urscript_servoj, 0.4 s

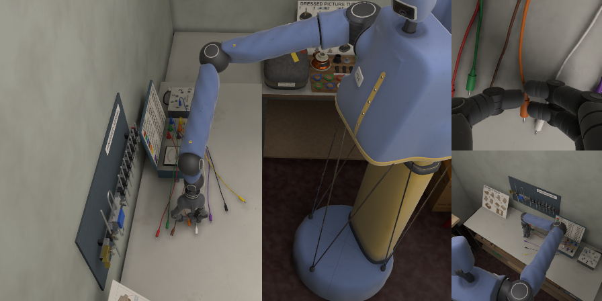R joints 80 14 -110 78 -62 -14 -23, 833 23 824, 16 1 -99, -99 3 -15, 0, tips 0 -14 159, 15 5 160, -15 11 160. Torso joints 867. Base. Camera 898 1048 2503, -14 -62 -77, -97 24 -2
servoj([1.3891, 0.2361, -1.9245, 1.3697, -1.0766, -0.2411, -0.4070])
rq_move(254)
set_thumb([0.000, -0.014, 0.159])
set_index([0.015, 0.005, 0.160])
set_middle([-0.015, 0.011, 0.160])
set_torso([0.867])
set_base([0.000, 0.000, 0.0000])

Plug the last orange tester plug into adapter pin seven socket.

servoj([1.3978, 0.2403, -1.9189, 1.3808, -1.0886, -0.2375, -0.4006])
rq_move(255)
set_thumb([0.000, -0.005, 0.154])
set_index([0.015, -0.001, 0.157])
set_middle([-0.015, 0.003, 0.157])
set_base([0.000, 0.000, 0.0002])
